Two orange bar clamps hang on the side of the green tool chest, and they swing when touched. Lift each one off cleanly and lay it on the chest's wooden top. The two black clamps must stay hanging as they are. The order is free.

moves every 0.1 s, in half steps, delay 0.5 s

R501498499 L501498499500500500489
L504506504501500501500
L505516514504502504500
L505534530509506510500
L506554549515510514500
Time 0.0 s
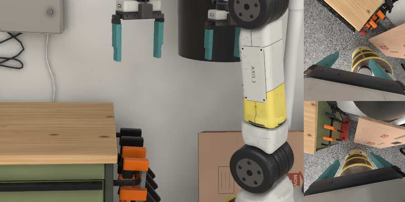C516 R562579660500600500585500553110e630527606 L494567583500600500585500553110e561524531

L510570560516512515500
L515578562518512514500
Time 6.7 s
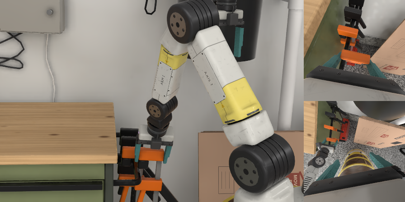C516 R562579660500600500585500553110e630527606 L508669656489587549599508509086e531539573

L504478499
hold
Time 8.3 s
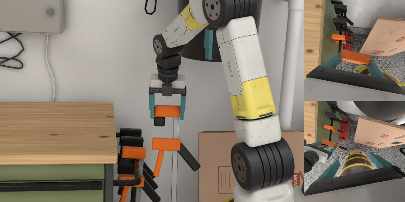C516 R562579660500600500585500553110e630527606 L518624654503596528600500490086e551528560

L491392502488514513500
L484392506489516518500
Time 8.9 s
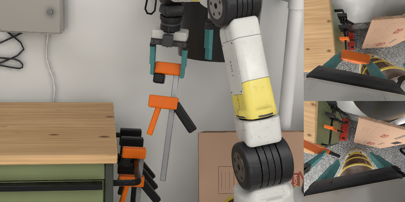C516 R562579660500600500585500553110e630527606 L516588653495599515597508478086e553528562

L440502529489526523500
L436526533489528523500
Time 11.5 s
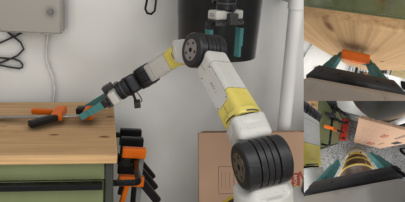C516 R562579660500600500585500553110e630527606 L443641692416554509491504400086e543567617

L501502499500500500500
hold
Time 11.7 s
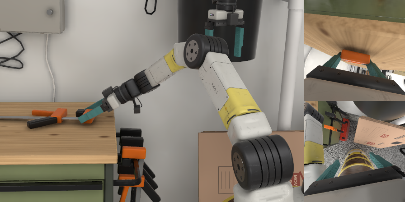C516 R562579660500600500585500553110e630527606 L442643692415552510489501401086e544569619

hold
L500502497501500499513
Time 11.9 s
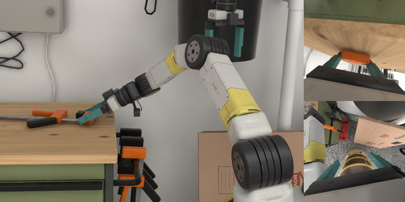C516 R562579660500600500585500553110e630527606 L442644692414550511487500401086e545569619

hold
hold
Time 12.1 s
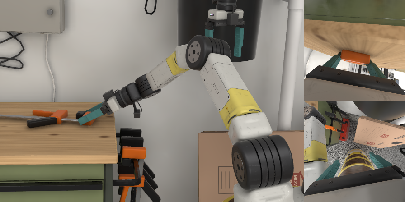C516 R562579660500600500585500553110e630527606 L442644692414550511487500401086e545570620

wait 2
L502496496500500500500
hold
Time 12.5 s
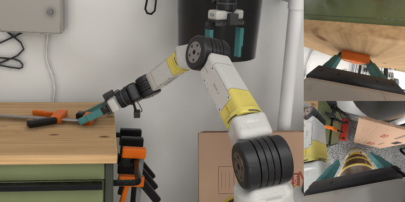C516 R562579660500600500585500553110e630527606 L442644692414549511487500401086e545570620

L501498499
hold
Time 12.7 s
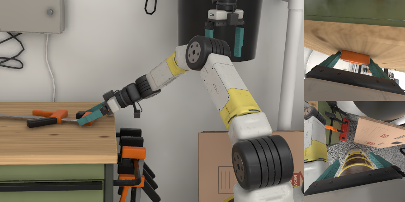C516 R562579660500600500585500553110e630527606 L442645692414550511487500401099e545570620

hold
hold
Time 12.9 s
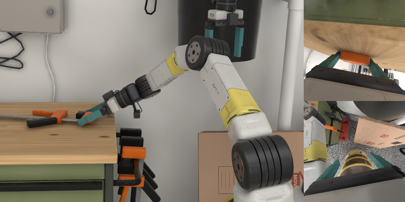C516 R562579660500600500585500553110e630527606 L442645692414550511487500401099e545570620

L512484495
L522470494
L530462495
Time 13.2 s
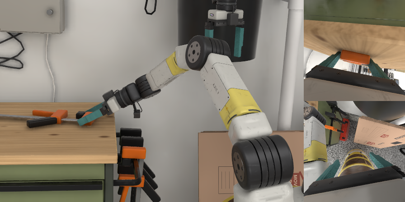C516 R562579660500600500585500553110e630527606 L442645692414550511487500401099e545570620

L533460495503498497500
L530466492509494489500
L526476487517490480500
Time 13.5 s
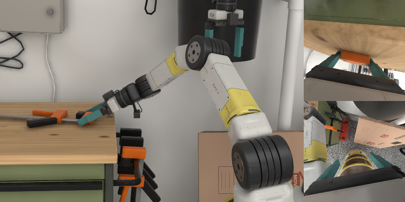C516 R562579660500600500585500553110e630527606 L443644692414550511487500401099e546569619

L524482482521488476500
L527484479524486476500
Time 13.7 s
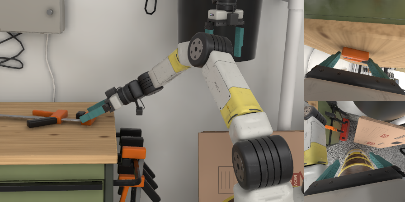C516 R562579660500600500585500553110e630527606 L446640692414550511487500401099e548565618

L530486476524486476500
L533490474523484474500
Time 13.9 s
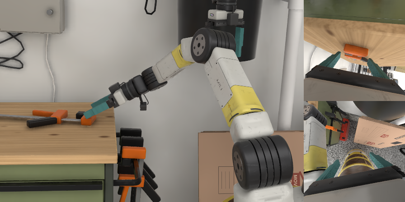C516 R562579660500600500585500553110e630527606 L450636691416552511489504401099e548562615

L536492474521482476500
L538496474521482476500
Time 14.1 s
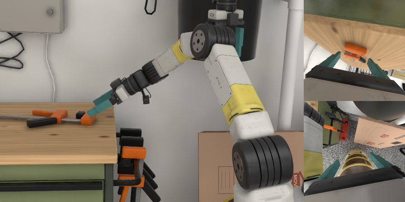C516 R562579660500600500585500553110e630527606 L452634689420559512495512401099e547558611

L544500477521480476500
L544502477520478477500
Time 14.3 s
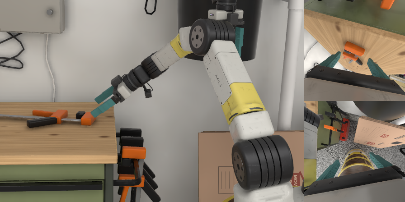C516 R562579660500600500585500553110e630527606 L455633687425565513501522402099e546553606

L547504480518478478500
L547504480518478478500
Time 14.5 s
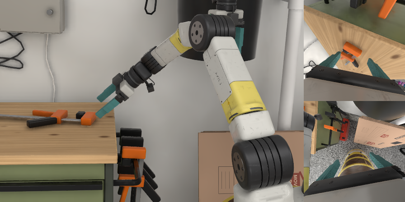C516 R562579660500600500585500553110e630527606 L459632684430570514511530405099e545550602

L548508482520478477500
L546512483520478477500
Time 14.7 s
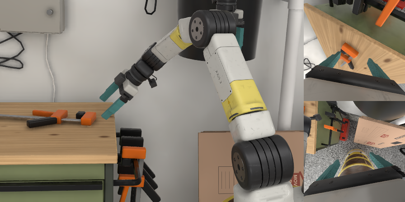C516 R562579660500600500585500553110e630527606 L464632682436575515521536409099e545547599

L546514483518476478500
L546514483517476477500
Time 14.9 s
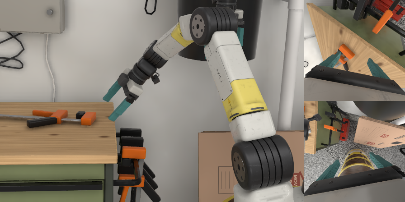C516 R562579660500600500585500553110e630527606 L469632680441579516531541414099e546545596

L546516483517476477500
L544518483518476478500
